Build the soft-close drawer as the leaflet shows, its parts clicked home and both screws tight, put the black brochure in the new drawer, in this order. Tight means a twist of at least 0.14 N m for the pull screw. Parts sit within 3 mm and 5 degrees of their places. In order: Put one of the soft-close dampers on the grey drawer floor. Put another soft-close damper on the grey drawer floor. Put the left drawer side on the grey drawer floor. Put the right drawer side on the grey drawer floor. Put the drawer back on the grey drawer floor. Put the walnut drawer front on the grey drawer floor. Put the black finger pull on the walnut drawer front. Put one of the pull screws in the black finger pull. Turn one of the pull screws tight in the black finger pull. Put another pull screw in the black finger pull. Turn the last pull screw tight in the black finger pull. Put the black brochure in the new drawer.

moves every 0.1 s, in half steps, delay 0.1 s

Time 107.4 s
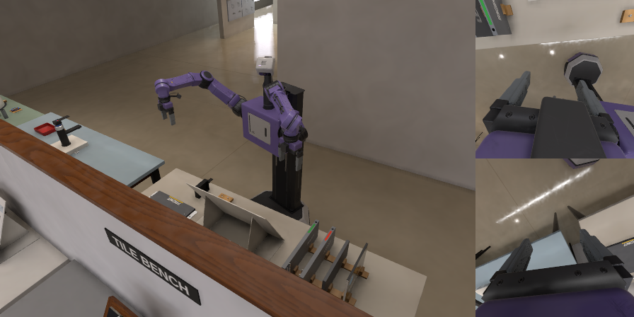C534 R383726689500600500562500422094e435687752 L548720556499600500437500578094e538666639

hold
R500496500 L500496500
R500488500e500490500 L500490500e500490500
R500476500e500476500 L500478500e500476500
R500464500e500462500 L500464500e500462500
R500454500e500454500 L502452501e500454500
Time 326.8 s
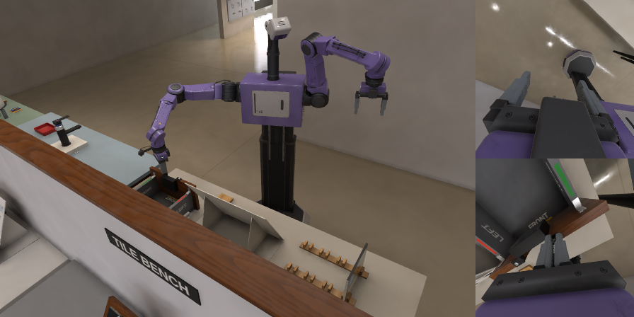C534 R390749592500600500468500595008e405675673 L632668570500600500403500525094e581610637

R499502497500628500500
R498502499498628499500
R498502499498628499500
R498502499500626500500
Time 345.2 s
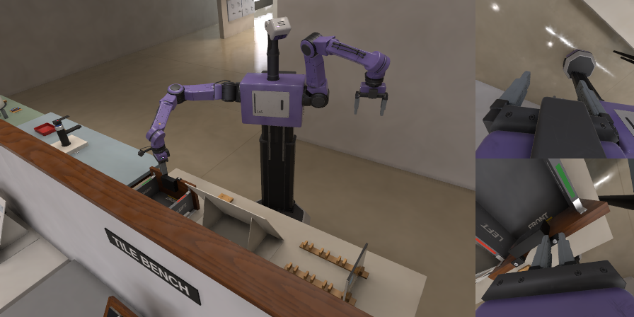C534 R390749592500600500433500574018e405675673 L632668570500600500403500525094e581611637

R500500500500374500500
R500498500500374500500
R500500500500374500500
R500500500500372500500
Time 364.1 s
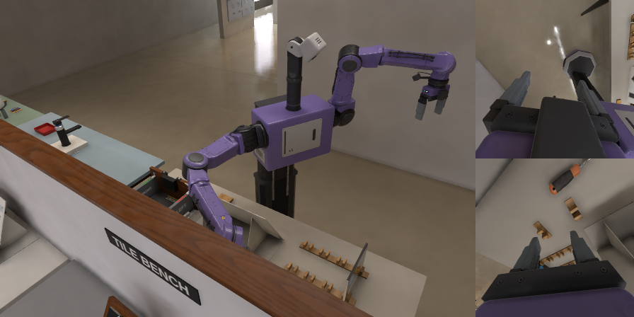C534 R500740423517598513440500580060e458673490 L689668558500600499408500460094e608610579

R546518498509408492500
R521528499512408493500
R499536498511406496500
R476546495512406497500
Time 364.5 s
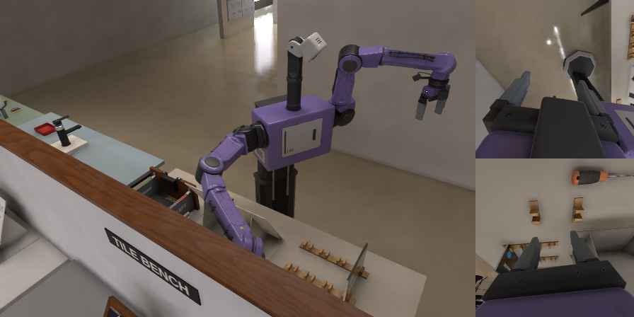C534 R507744423509596528406500534060e472673483 L689668558500600499408500460094e608610579

R456554493511406498500
R438562493512408500500
R424566494511408503500
R418568491510406506500
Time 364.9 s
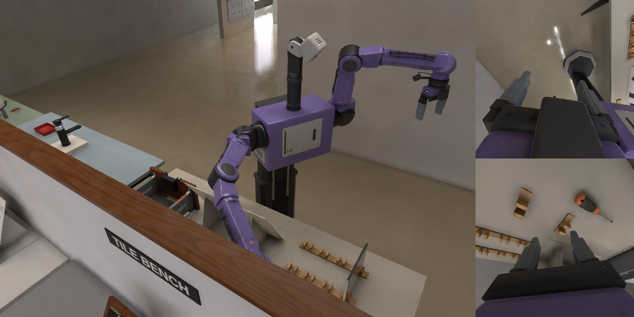C534 R499754422492593535403500476060e482679479 L689668558500600499408500460094e608610579

R417568489511408507500
R427568487509416507500
R440568489506430506500
R461566493503454505500
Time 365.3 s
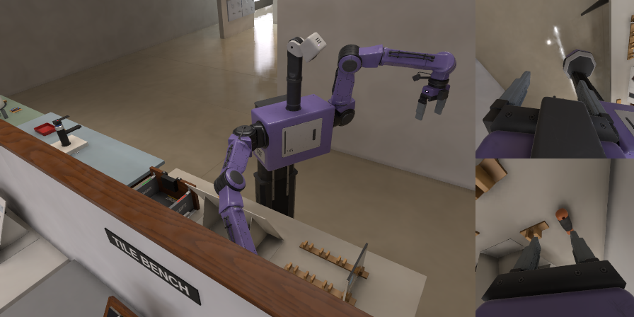C534 R485766420470590531429500429060e484685479 L689668558500600499408500460094e608610579

R479558496
R495536499498492501500
R499516498
hold
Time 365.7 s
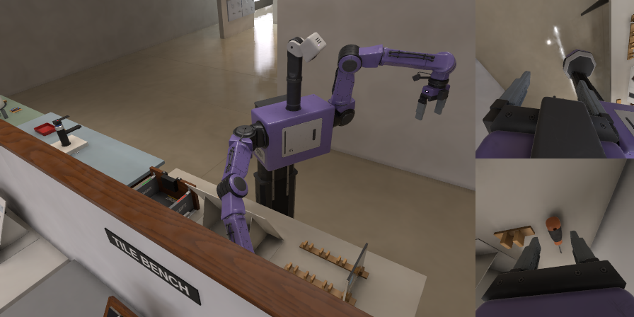C534 R481776419464589526441500419060e486690479 L689668558500600500408500460094e608610579

R500500500500500500500
hold
hold
hold
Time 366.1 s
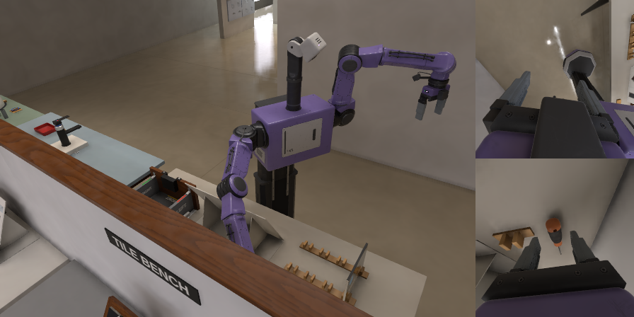C534 R481776419464589526441500419060e486690479 L689668558500600499408500460094e608610579

hold
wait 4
R487502510
R473506521
R461510528
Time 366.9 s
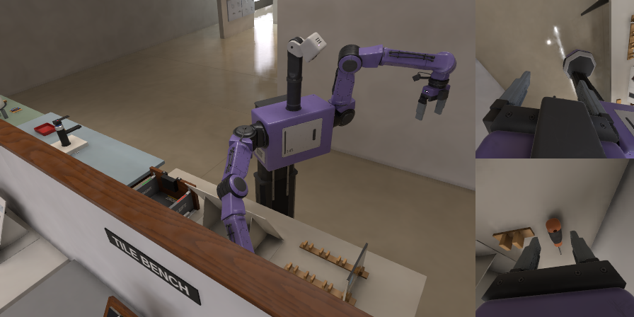C534 R480776420464589526441500419060e483689479 L689668558500600500408500460094e608610579

R460510531
R468512524
R478516518
R487530510
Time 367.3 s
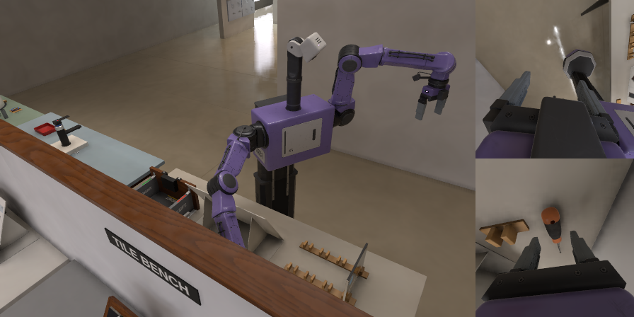C534 R474778425464590526441500419060e476687481 L689668558500600499408500460094e608610579

R494540506
R497544502
R500542500
R500528500
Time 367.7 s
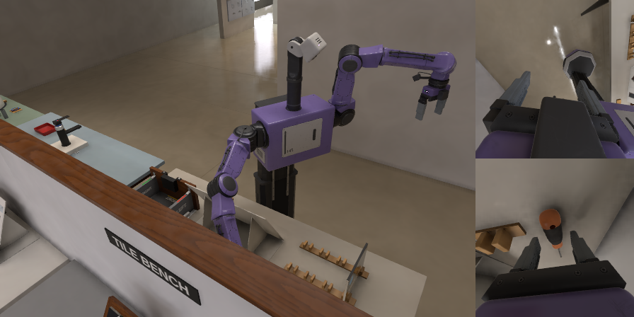C534 R472785426464589526441500419060e478692481 L689668558500600499408500460094e608610579

hold
hold
R500500500500498500460
R500500500500498500460
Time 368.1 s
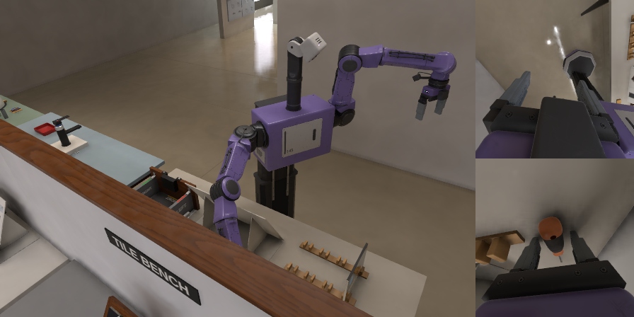C534 R472788426464589526441500419060e479693481 L689668558500600499408500460094e608610579

R500500500500500500460
R500500500500500500490
R500500500500500500490
R500500500500500500490
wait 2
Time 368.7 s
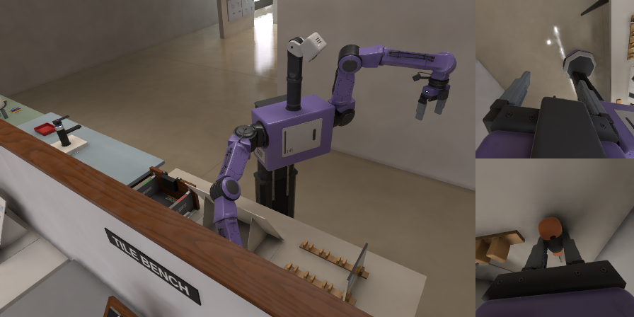C534 R472788426464589526442500419033e479693481 L689668558500600499408500460094e608610579

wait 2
R500476500
R500450500
R504416500495498496500
R507398500492496491500
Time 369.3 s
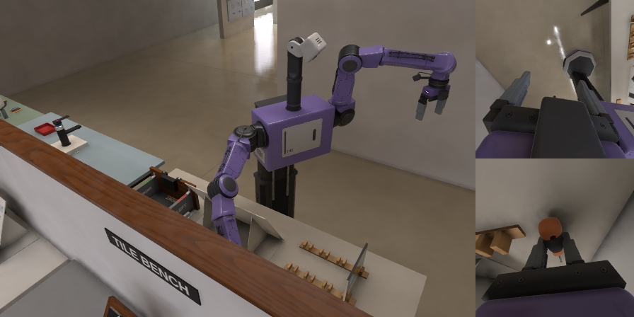C534 R473780426464590525442499419033e475687482 L689668558500600500408500460094e608610579

R512382500491494485500
R513378499490494483500
R515376498489492481500
R515376498489492481500
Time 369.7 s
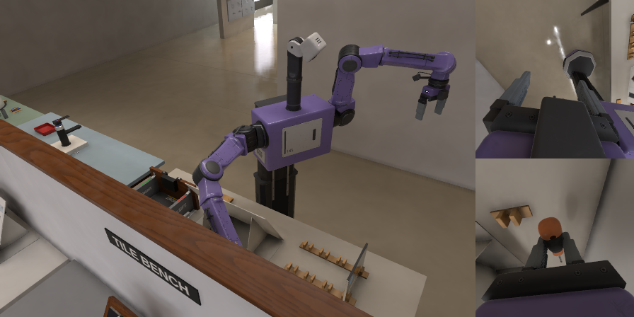C534 R475759425472595517445499416033e462673488 L689668558500600500408500460094e608610579

R516374500490492480500
R516374500492492482500
R516380500492492482500
R515388498492494482500
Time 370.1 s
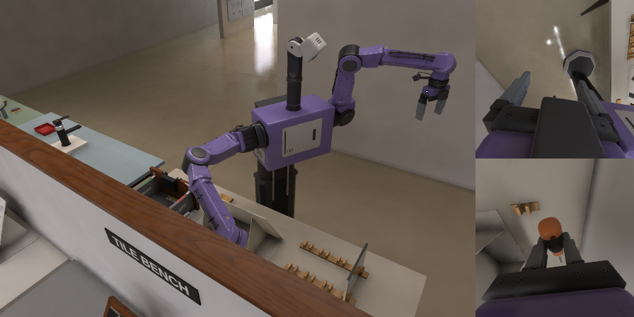C534 R478737425483598509450499413033e453666495 L689668558500600500408500460094e608610579

R520412498493494484500
R525438499493494484500
R532466499491492485500
R535482500491494485500
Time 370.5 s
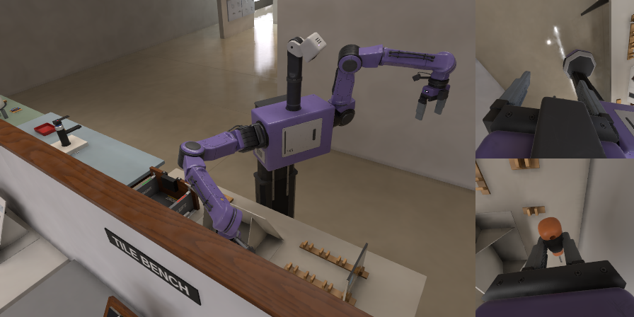C534 R482724425494600503453500412033e449664499 L689668558500600500408500460094e608610579

R526492501493496488500
R513496502
hold
hold
